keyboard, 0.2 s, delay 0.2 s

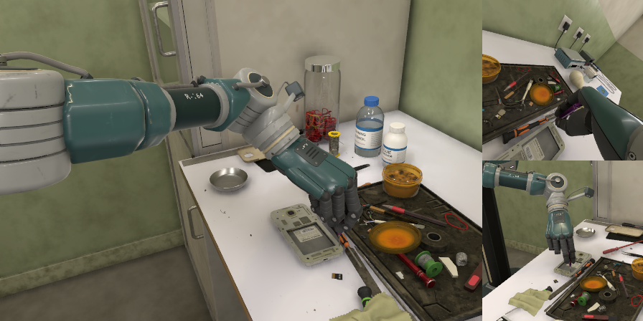R 111 384 486, 16 99 -4, 78 -15 -60, 0, tips 15 40 125, 24 55 126, 6 55 126, -10 41 62, -21 40 56. Camera 447, -4 49 87, 100 8 0

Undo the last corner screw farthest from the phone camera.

> d2 e18
